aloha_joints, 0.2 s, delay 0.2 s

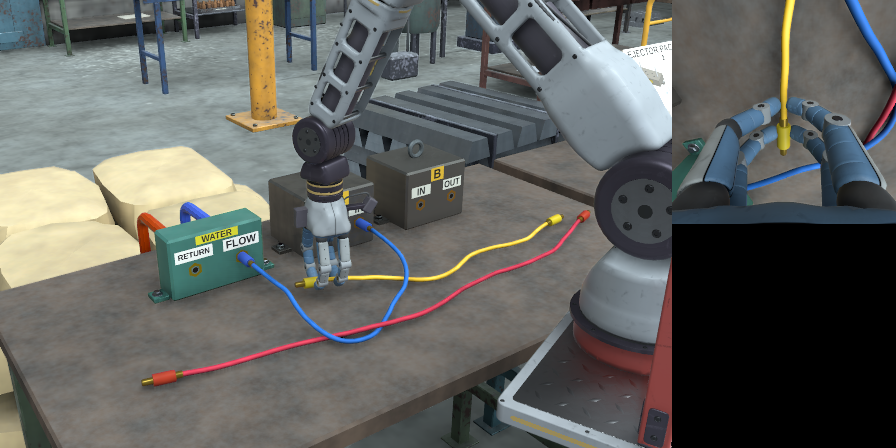R joints 3 41 112 -1 27 -149, 766 -32 878, 0 -1 -100, -83 55 -1, 4, tips 19 -10 148, 18 10 148, -18 12 146, -18 -15 146. Torso joints 472. Camera 86 911 1490, 52 -75 -40, -82 -57 -1
[0.059, 0.714, 1.953, -0.011, 0.470, -2.605, 0.04, 0.019, -0.010, 0.148, 0.018, 0.010, 0.148, -0.018, 0.012, 0.146, -0.018, -0.015, 0.146, 0.472]

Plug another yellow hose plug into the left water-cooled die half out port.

[0.090, 0.633, 1.948, -0.019, 0.569, -2.227, 0.00, 0.019, 0.021, 0.128, 0.018, -0.032, 0.118, -0.018, -0.027, 0.120, -0.018, 0.025, 0.122, 0.472]
